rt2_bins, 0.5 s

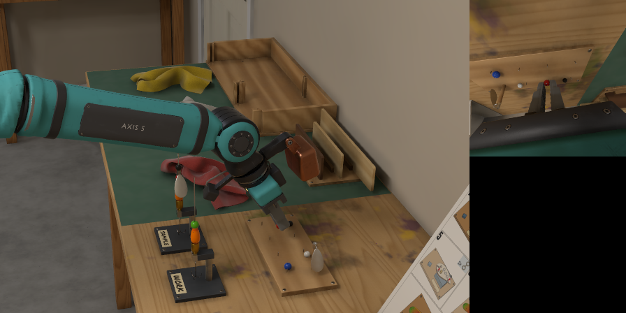R 658 322 54, 42 20 -88, -43 90 0, 11. Camera 643 -936 826, -5 89 -45, 100 6 1

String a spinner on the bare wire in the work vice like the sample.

0 85 87 196 128 128 121 239
